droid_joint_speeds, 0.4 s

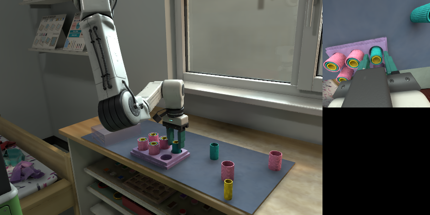R joints -59 -34 38 120 20 -92 27, 584 -87 69, 0 0 -100, 0 -100 0, 43. Torso joints 599. Base. Camera -179 -735 549, 69 65 -31, 67 -74 -5

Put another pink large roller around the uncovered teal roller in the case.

[0.05, -0.14, 0.31, 0.22, 0.24, -0.18, -0.20, 0.38, -0.001, 0.000, 0.000, 0.000]
